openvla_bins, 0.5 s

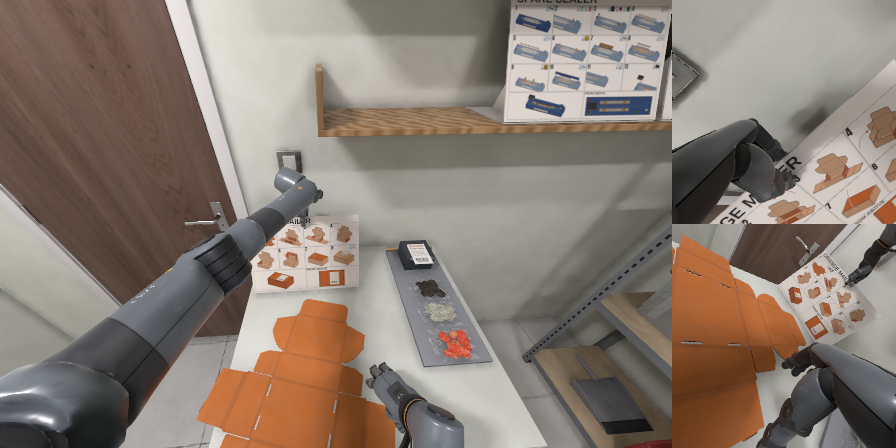R 124 443 576, 11 73 67, -50 -54 68, 96, tips 17 -10 123, 29 104 124, 6 104 124, -18 104 121. L -122 -10 863, -2 86 51, 0 51 -86, 1, tips 17 -37 123, 24 -55 126, 6 -54 125, -13 -53 122. Base. Head 8 38. Camera 1586, 0 -79 -62

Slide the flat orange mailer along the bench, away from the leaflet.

128 128 128 128 128 128 255 128 128 128 128 128 128 128 128 128 128 128 128 128 127 127 129 128 128 84 128 142 128 130 110 127 128 115 127 127 116 127 128 128 128 128 128
